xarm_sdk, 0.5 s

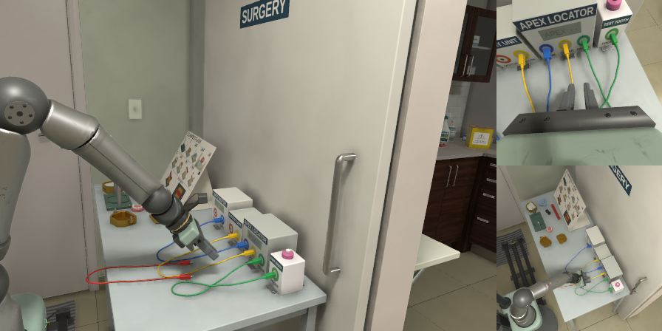R 557 18 74, 65 -12 -75, -18 -98 0, 17. Camera 232 -765 549, 46 85 -25, 89 -46 5
arm.set_servo_cartesian([556.6, 17.6, 74.3, 179.8, -41.3, -10.3])
arm.set_gripper_position(132)

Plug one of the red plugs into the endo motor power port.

arm.set_servo_cartesian([494.6, 99.7, 60.6, 180.2, -41.0, -16.2])
